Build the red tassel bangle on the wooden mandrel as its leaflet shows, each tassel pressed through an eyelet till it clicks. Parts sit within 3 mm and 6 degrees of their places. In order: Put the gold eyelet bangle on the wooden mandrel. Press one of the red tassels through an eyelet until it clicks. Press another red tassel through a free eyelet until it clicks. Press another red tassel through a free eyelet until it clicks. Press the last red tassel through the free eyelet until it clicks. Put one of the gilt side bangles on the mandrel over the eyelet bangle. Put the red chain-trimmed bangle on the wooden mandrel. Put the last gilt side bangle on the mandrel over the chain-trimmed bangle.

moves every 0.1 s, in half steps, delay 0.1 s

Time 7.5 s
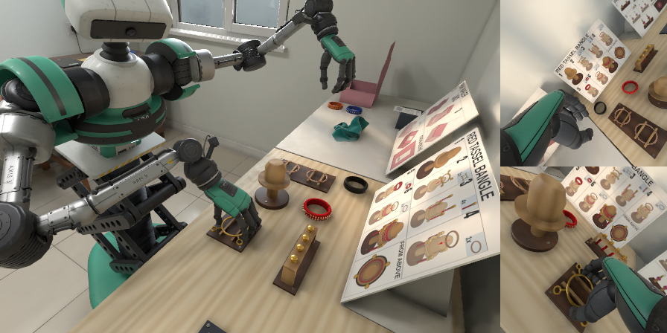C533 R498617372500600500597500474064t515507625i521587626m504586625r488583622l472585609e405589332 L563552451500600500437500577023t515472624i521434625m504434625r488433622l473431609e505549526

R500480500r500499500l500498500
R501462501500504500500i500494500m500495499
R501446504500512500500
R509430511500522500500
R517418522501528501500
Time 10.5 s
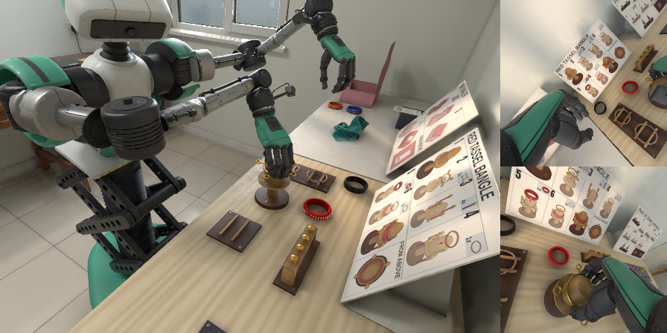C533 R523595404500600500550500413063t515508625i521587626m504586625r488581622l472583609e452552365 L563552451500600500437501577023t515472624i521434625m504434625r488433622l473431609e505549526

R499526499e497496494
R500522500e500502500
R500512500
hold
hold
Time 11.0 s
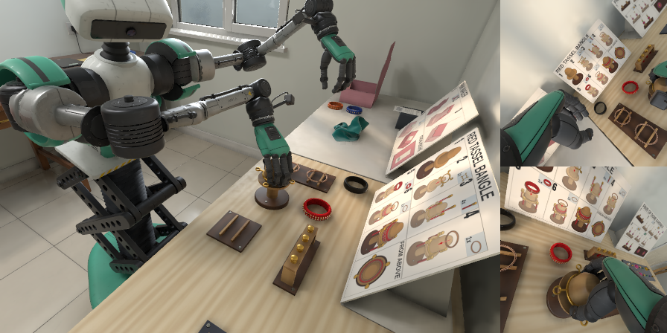C533 R523600404500600500550500413063t515508625i521587626m504586625r488581622l472583609e452551364 L563552451500600500437501577023t515472624i521434625m504434625r488433622l473431609e505549526

R500498500
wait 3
R499498501
hold
hold
R500498500
hold
hold
Rt500505500i499497500m500498500
Rt500499500i500499500m500499500
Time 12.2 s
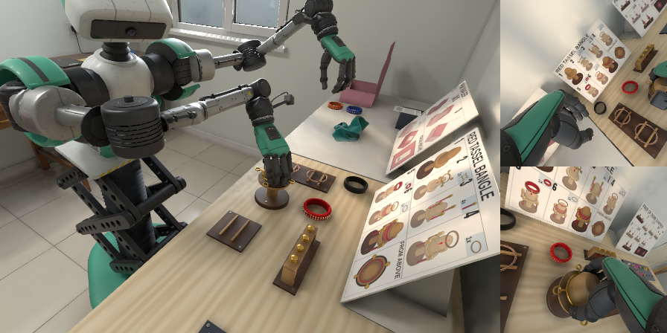C533 R523600404500600500550500413063t515508625i521587626m504586625r488581622l472583609e452551365 L563552451500600500437501577023t515472624i521434625m504434625r488433622l473431609e505549526

Ri500501500m500501500r500501500l500501500
Rt500499500i500502500m500502500r500502500l500502500
Rt500499500i500503500m500503500r500503500l500503500
Rt500497500i500503500m500503500r500504500l500503500
Rt500495500i500505500m500506500r500510500l500508499
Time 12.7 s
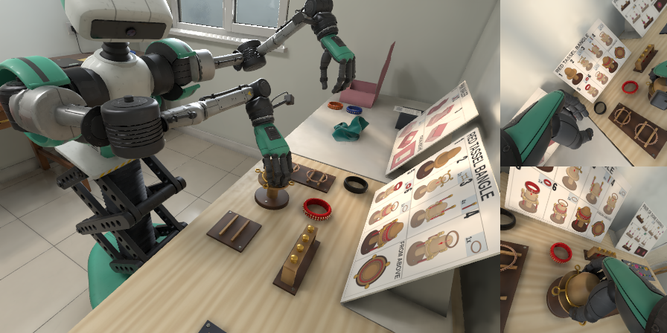C533 R523600404500600500550500413068t515506625i521589626m504588625r488584622l472585609e452551365 L563552451500600500437501577023t515472624i521434625m504434625r488433622l473431609e505549526

Rt500495500r500510500l500509498
hold
Rl500503499
R499490499
R499474499
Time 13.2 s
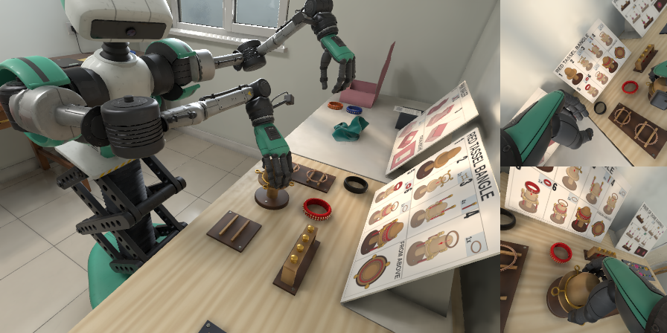C533 R523600404500600500550500413078t515500625i521593626m504594625r488594622l472595607e452551364 L563552451500600500437500577023t515472624i521434625m504434625r488433622l473431609e505549526

R500454500
R500440500e497466503
R499438501e494458503
R499452501e494456506
R500470500
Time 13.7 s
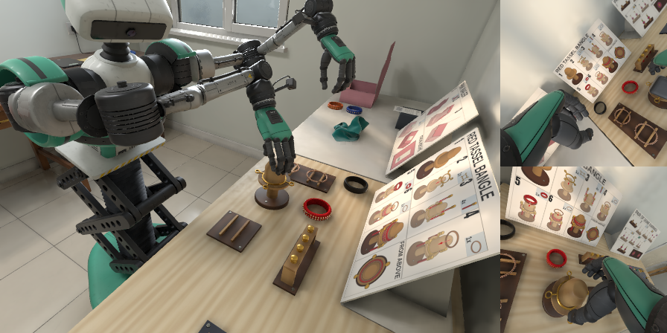C533 R523588404500600500550500413078t515500625i521593626m504594625r488594622l472595607e451545365 L563552451500600500437500577023t515472624i521434625m504434625r488433622l473431609e505549526

hold
hold
hold
hold
R500492489500498500500t500501500i500498500m500497500r500498500l501491502
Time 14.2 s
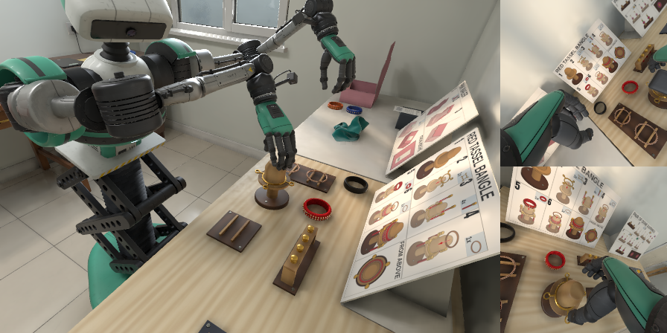C533 R523586404500600500550500413078t515500625i521593626m504594625r488594622l472595607e451542365 L563552451500600500437500577023t515472624i521434625m504434625r488433622l473431609e505549526

R503486472500494500500t500507500i500493500m500492500r500492500l501486502
R505488443501490499500t500511500i500489500m500488500r500488500l500484501
R508496418500484500500t500510500i500489500m500488500r500488500l500487500
R507506398500480500500t500510500i500489500m500488500r500488500l500487500
R509512391499476499500t500509500i500488500m500488500r500488500l500494500e450508426
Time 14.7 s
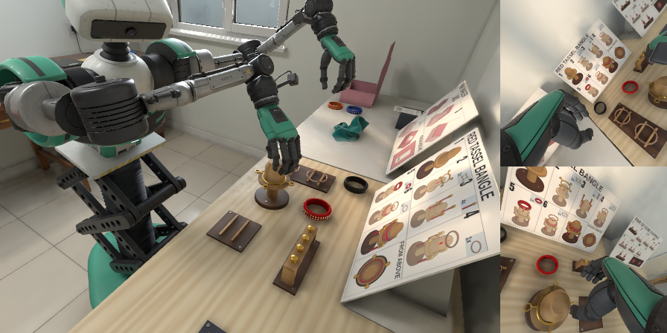C533 R524584391500600500557500418055t515511625i521581626m504580625r488581622l472575609e447541358 L563552451500600499437501577023t515472624i521434625m504434625r488433622l473431609e505549526

R509518388499472499500t500510500i500488500m500488500r500488500l500495500e447512428
R510518387499472499500t500510500i500494500m500495500r500495500e444514434
R509524388500472500500t500510500i500494500m500495500r500495500e446520441
R509524391501472499500t500503499i500495499e449522450
R509528394501474499500t500502500i500497500m500498500e454524458
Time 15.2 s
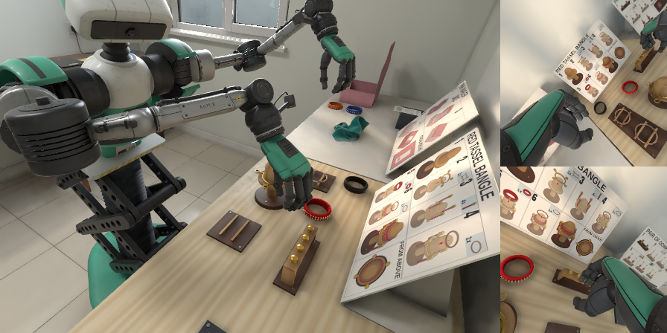C533 R527589363500600500575500434027t515525625i521567626m504567626r488568622l472568609e434545341 L563552451500600499437501577023t515472624i521434625m504434625r488433622l473431609e505549526

R507528398500478497500t500502500
R506530414499482499500
R506526431499486499500
R504522453500490500500
R501518470
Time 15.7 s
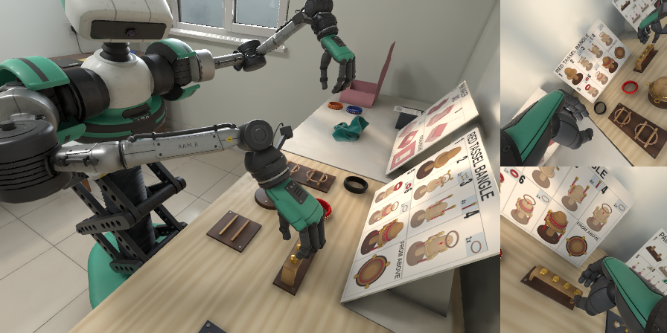C533 R528597341500600500586500448023t515528625i521566626m504566626r488566622l472568609e425551333 L563552451500600500437501577023t515472624i521434625m504434625r488433622l473431609e505549526

R500510489
R500504497
hold
hold
R499510504
R499522507
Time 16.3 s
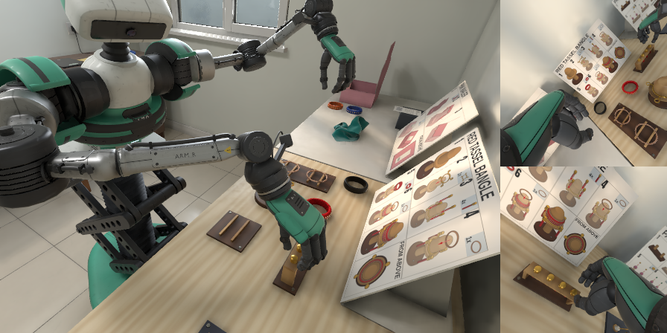C533 R529598339500600500586500449023t515528625i521566626m504566626r488566622l472568609e424552332 L563552451500600500437501577023t515472624i521434625m504434625r488433622l473431609e505549526

R497528506
R500524503
R499516501
hold
hold
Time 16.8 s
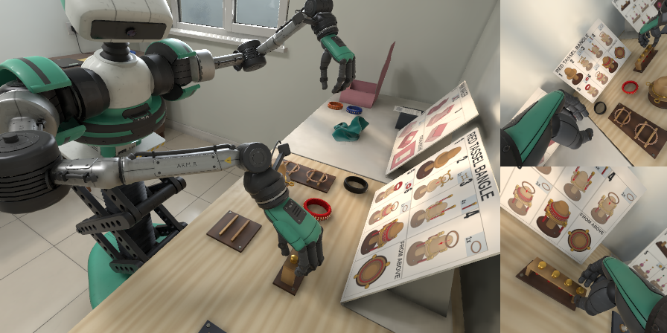C533 R528604340500600500586500449023t515528625i521566626m504566626r488566622l472568609e424555332 L563552451500600500437500577023t515472624i521434625m504434625r488433622l473431609e505549526

hold
Rt500506500i500494500m500494500r500495500l500495500
R499500499
Rt500506500i500493500m500494500r500494500l500495500
Rt500505500i500493500m500494500r500494500l500495500
Rt500505500i500493500m500494500r500494500l500495500
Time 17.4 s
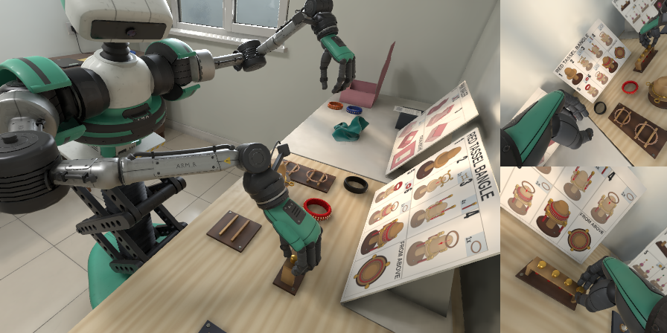C533 R528604340500600500586500449010t515534625i521559626m504559626r488560622l472563609e424555332 L563552451500600500437500577023t515472624i521434625m504434625r488433622l473431609e505549526

R500500500t500501499i500498499m500494499r500494500l500495500
Rt500500499r500494500l500495500
R500498500t501509498i500494498m500499499r500493500l500492500
R499486501t501515496i499491498m500499499
R499472501e500482500
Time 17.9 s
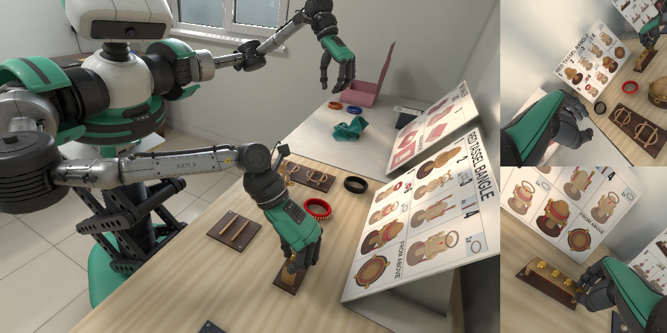C533 R528604340500600500586500449006t515535625i521556626m504555626r488550622l472553609e424555332 L563552451500600500437500577023t515472624i521434625m504434625r488433622l473431609e505549526

R500456500t501512496i499491497m501497498
R499444501m501496498
R497430509
R495426523
R488430552t502512496i499491497
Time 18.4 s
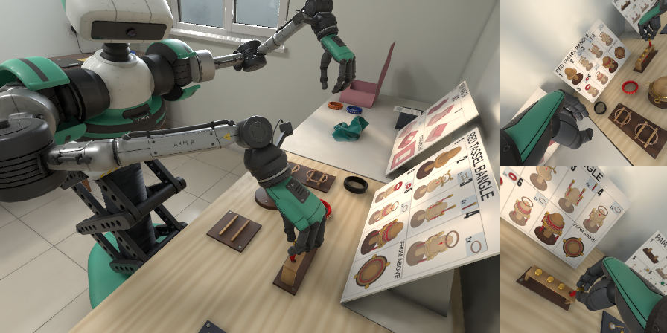C533 R528591341500600500586500449005t514536624i521556626m504556625r488548622l472550609e424550332 L563552451500600500437501577023t515472624i521434625m504434625r488433622l473431609e505549526

R482444581499498501500e509468511
R478462599t502513496e511470514
R477476606t502514495i499489496m500495498e517476517
R474492609500500500500t503515495e520488517
R476500608e523490520
